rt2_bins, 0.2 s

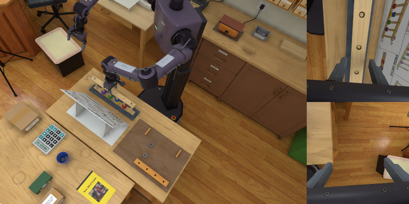R 634 -284 1111, 34 -3 -94, 57 -79 23, 110. L 496 113 1032, 0 0 -100, 84 54 1, 46. Base. Camera 641 887 2326, -25 -40 -88, -92 38 9

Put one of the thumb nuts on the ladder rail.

0 128 128 128 128 128 128 0 117 147 144 129 118 128 148 128 128 128
